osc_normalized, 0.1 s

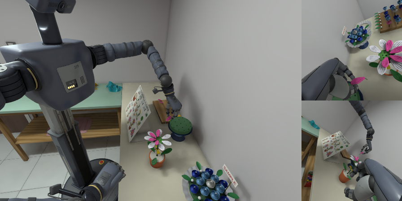R 441 -181 252, 0 42 -91, 0 91 42, 18, tips 15 24 124, 15 70 125, 6 44 74, -10 40 66, -22 39 59. L 549 246 282, -11 2 -99, -91 40 11, 5, tips 16 -32 124, 16 -59 125, 6 -44 71, -10 -41 63, -21 -39 57. Base. Camera 664 -408 802, -30 79 -53, 92 38 5

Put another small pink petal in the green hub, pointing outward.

[0.000, 0.000, 0.000, 0.000, 0.000, 0.000, 0.64, 0.000, 0.000, 0.000, 0.000, 0.000, 0.000, 0.000, 0.000, 0.000, 0.000, 0.000, 0.000, 0.000, 0.000, 0.000, 0.017, -0.117, 0.030, -0.009, -0.022, -0.177, 1.00, 0.000, 0.000, 0.000, 0.000, 0.000, 0.000, 0.000, 0.000, 0.000, 0.000, 0.000, 0.000, 0.000, 0.000, 0.000, 0.000, 0.000, 0.000]
